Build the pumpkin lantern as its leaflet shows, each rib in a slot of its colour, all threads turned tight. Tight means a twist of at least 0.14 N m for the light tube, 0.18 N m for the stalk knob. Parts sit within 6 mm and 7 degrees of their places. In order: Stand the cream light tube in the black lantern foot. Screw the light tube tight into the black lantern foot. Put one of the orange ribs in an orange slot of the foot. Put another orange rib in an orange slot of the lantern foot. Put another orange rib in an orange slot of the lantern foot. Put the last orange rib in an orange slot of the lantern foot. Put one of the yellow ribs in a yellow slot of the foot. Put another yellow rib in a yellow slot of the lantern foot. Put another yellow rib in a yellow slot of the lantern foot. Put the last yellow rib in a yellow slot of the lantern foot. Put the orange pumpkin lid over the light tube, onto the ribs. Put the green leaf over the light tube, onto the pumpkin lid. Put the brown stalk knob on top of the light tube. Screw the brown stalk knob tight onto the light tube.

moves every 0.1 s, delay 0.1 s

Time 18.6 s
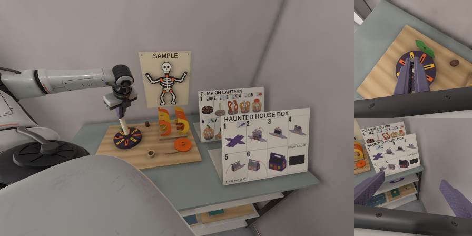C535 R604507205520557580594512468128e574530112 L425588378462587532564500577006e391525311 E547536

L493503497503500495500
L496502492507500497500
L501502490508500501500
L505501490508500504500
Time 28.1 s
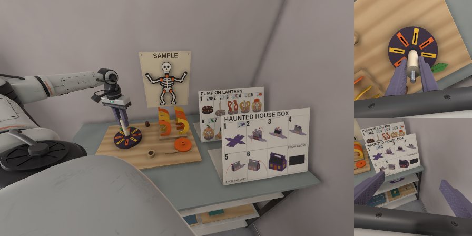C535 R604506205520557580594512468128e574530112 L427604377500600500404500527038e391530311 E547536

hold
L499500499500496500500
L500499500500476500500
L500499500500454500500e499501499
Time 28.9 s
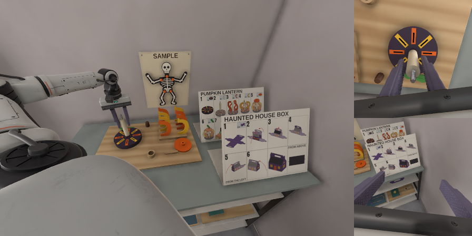C535 R604507205520557580594512468128e574530112 L427605377500600500419500441038e391529311 E547536

L500500500500441500500
L500500500500441500500
L500500500501442500500
L500500500501442500500e499501499
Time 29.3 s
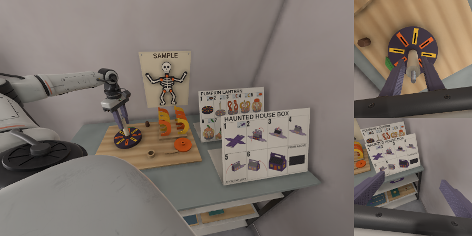C535 R604506205520557580594512468128e574530112 L426604377500600500493500400038e391528311 E547536

L500500500500441500500
L500500500500441499500
L500500500500442500500
L500500500500442500500
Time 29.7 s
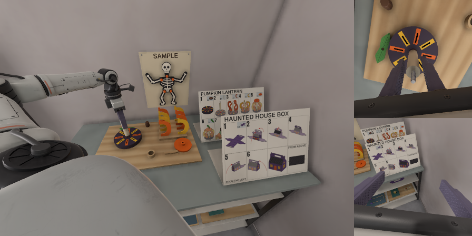C535 R604507205520557580594512468128e574530112 L426604377500600500564500424038e391529311 E547536

L501500500500441500500e500500500
L500500500500441500500
L500500500500442500500
L500500500500442500500
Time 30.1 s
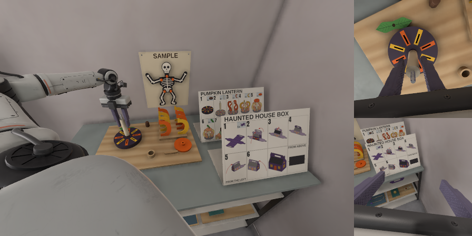C535 R604507205520557580594512468128e574530112 L426604377500600500599500511038e391528311 E547536

L500500500500442500500e500500500
L500500500500441500500
L500500500500441500500
L500500500500442500500
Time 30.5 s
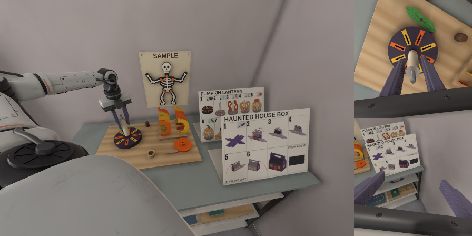C535 R604507205520557580594512468128e574530112 L426604377500600500555500584038e391527311 E547536

L500500500500442500500e500500500
L500500500500441500500
L500500500500441500500
L500500500499446500462
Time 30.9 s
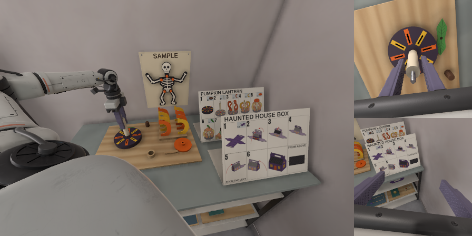C535 R604507205520557580594512468128e574530112 L427604377500600500481500598038e391526311 E547536

L500500500499466500500
L500500500500488500500
L500500500
L500500500500500500500
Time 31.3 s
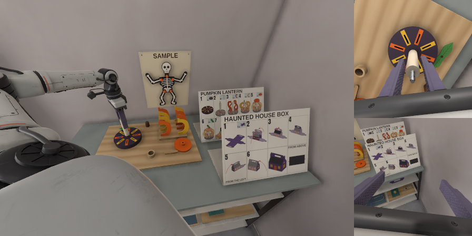C535 R604507205520557580594512468128e574530112 L427604377500600500435500576038e392525311 E547536

hold
hold
hold
L500501500500524500500e499504500
L500501500500549500500
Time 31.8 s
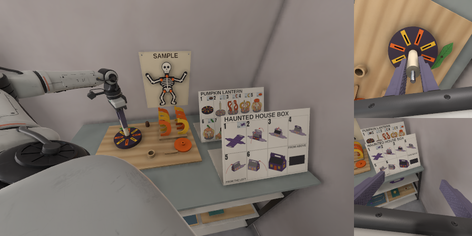C535 R604507205520557580594512468128e574530112 L426604377500600500438500578025e391526311 E547536

L500501500500558500500
L500501500500558500500
L500501500500559500500e499505500
L500501500500559500500
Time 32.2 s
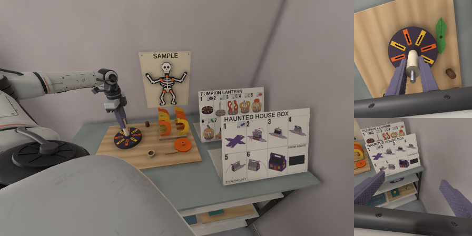C535 R604507205520557580594512468128e574530112 L426604377500600500518500598025e391527311 E547536

L500501500500558500500
L500501500500558500500
L500501500500559500500
L500501500500559500500e499503499
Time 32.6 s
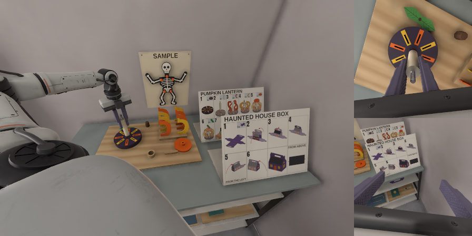C535 R604507205520557580594512468128e574530112 L426604377500600500581500558025e391527311 E547536

L500501500500559500500
L500501500500559500500
L500501500500558500500
L500501500500558500500e499504500
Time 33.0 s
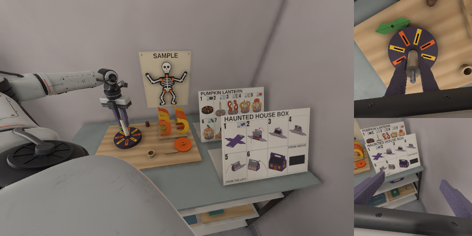C535 R604506205520557580594512468128e574530112 L427604377500600500597500474025e391528311 E547536

L500501500500559500500
L500501500500559500500
L500501500500558500500
L500501500500558500500e500504501
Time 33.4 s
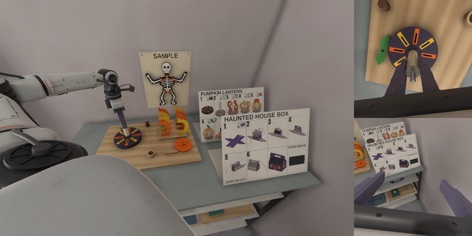C535 R604507205520557580594512468128e574530112 L427605377500600500542500409025e391529311 E547536

L500501500500559500500
L500501501500559500500
L500501501500559500500
L500501500500558500500
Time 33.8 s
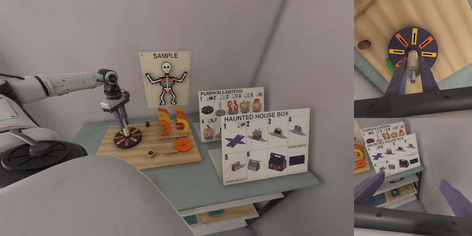C535 R604507205520557580594512468128e574530112 L427605377500600500447500415025e391529311 E547536

L500501500500558500500e500504501
L500501500500559500500
L500501501500559500500
L500501500500554500500
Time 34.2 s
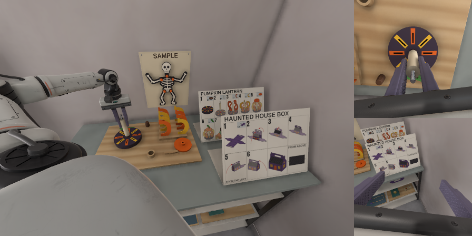C535 R604506205520557580594512468128e574530112 L427605377500600500401500486025e391530311 E547536

L500501500500534500500
L500501500500513500500
hold
hold
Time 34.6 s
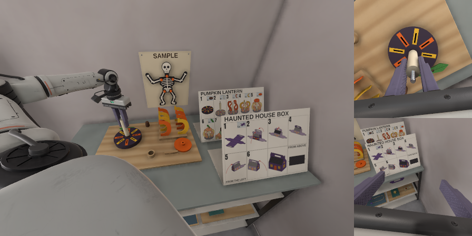C535 R604506205520557580594512468128e574530112 L427605377500600500404500528025e391530311 E547536

L500501501500499500513
hold
hold
hold
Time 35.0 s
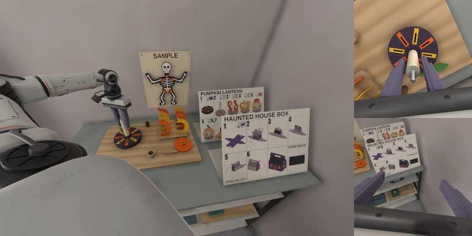C535 R604506205520557580594512468128e574530112 L427605377500600500404500527038e391530311 E547536

L500500500500496500500
L500499500500476500500e499502499
L500499500500454500500
L500500500500444500500
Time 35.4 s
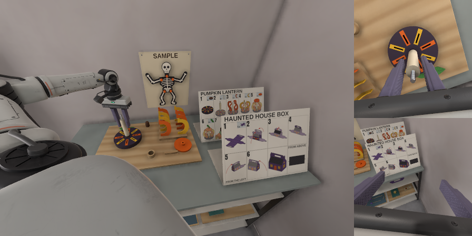C535 R604507205520557580594512468128e574530112 L427605377500600500400500492038e391530311 E547536

L500500500500442500500
L500500500500441500500e499502499
L500499500500441500500
L500500500500441500500
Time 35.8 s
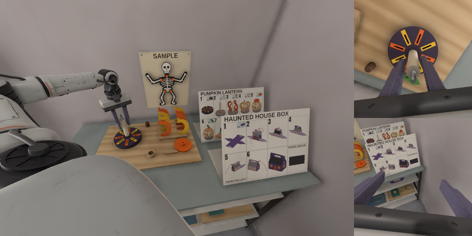C535 R604507205520557580594512468128e574531112 L427605377500600500433500425038e391530311 E547536

L500500500500441500500
L500500500500442500500
L500500500501442500500e499499498
L500500500501441500500
